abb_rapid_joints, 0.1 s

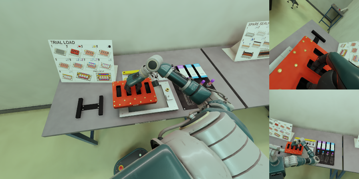R joints 8 52 -10 113 80 -77 -44, 427 -212 994, 0 1 -100, 36 93 1, 27, tips 15 27 124, 24 69 125, 6 69 125, -10 43 56, -22 42 51. Torso joints 832. Base. Head -30 56. Camera 115 -41 1541, 48 -27 -83, -50 -87 0
MoveAbsJ [8.0,51.6,-10.1,113.3,79.8,-76.8,-43.7], vmax, fine, tool0;
g_MoveTo 26.5;
Set_thumb [15.3,27.1,123.9];
Set_index [24.1,68.6,125.2];
Set_middle [6.1,68.6,124.9];
Set_ring [-10.1,43.3,55.6];
Set_little [-22.1,42.3,50.8];
Set_torso [831.9];
Set_base [0.0,0.0,0.0];
Set_head [-29.9,56.1];

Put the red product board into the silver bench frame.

MoveAbsJ [-0.2,55.5,-1.7,111.5,85.2,-76.4,-50.8], vmax, fine, tool0;
g_MoveTo 12.1;
Set_thumb [19.9,67.2,104.8];
Set_index [21.3,47.3,118.0];
Set_middle [5.6,48.2,116.3];
Set_ring [-10.4,42.7,55.8];
Set_little [-21.6,41.8,51.1];
Set_base [-0.1,-0.2,0.0];
Set_head [-29.7,56.0];
